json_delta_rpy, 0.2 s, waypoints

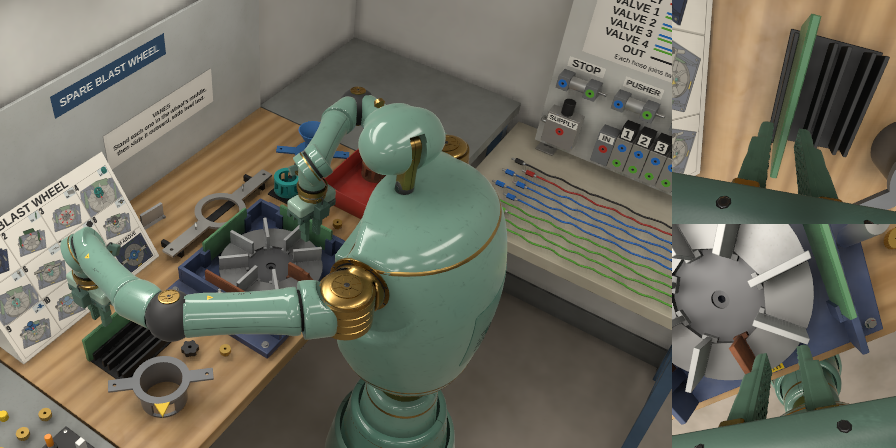R 315 -88 130, 0 -1 -100, -32 -95 1, 26. L 600 335 84, -1 -1 -100, -99 12 1, 22. Base. Camera -313 1114 1438, 31 -66 -69, -88 -47 5

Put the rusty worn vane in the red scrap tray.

{"right": {"position": {"x": -8.8, "y": 51.8, "z": -30.4}, "rotation": {"roll": 0.7, "pitch": 0.0, "yaw": 9.0}}, "left": {"position": {"x": 0.0, "y": -0.2, "z": 0.1}, "rotation": {"roll": 0.0, "pitch": 0.0, "yaw": 0.1}}}
